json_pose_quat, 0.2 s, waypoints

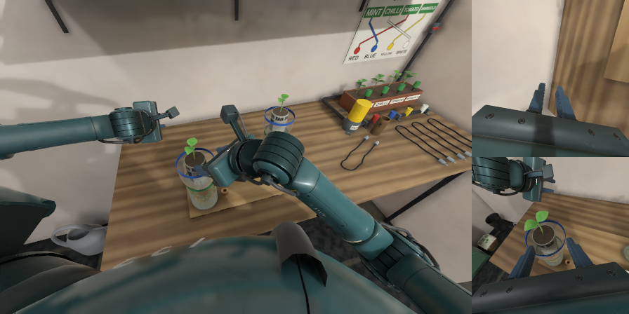R 367 149 994, 36 69 -63, 90 -44 3, 62. L 523 386 949, 78 25 -58, -53 -23 -82, 22. Base. Head 14 48. Camera 105 20 1324, 65 17 -75, 25 -97 0
{"right": {"position": [0.367, 0.149, 0.994], "rotation": [0.218, -0.761, -0.484, -0.374], "gripper": 0.062}, "left": {"position": [0.523, 0.386, 0.949], "rotation": [0.366, -0.731, 0.504, -0.280], "gripper": 0.022}, "base": [0.000, 0.000, 0.000], "head": [0.253, 0.842]}

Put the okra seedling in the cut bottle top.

{"right": {"position": [0.398, 0.103, 0.993], "rotation": [0.157, -0.777, -0.454, -0.407]}}
